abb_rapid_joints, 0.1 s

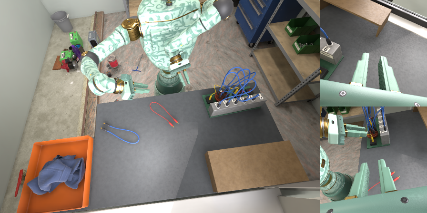R joints 95 61 -69 83 -72 101 -91, 489 -251 390, 1 84 -54, 100 -1 0, 18. L joints 132 -8 -116 113 -145 102 101, 456 -30 293, 84 14 -52, 16 -99 0, 18. Torso joints 393. Base. Camera 926 -254 1028, -45 6 -89, 26 96 -7
T_ROB_R: MoveAbsJ [94.6,60.7,-69.1,83.2,-72.3,100.7,-91.4], vmax, fine, tool0;
T_ROB_R: g_MoveTo 17.9;
T_ROB_L: MoveAbsJ [132.5,-7.6,-116.2,113.3,-145.1,101.9,100.9], vmax, fine, tool0;
T_ROB_L: g_MoveTo 18.4;
Set_torso [392.7];
Set_base [0.0,0.0,0.0];

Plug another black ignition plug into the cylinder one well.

T_ROB_R: MoveAbsJ [94.6,60.8,-69.1,83.5,-72.3,100.6,-91.2], vmax, fine, tool0;
T_ROB_L: MoveAbsJ [132.6,-7.5,-116.2,113.6,-145.2,102.0,101.0], vmax, fine, tool0;
Set_base [3.8,-20.5,-7.2];
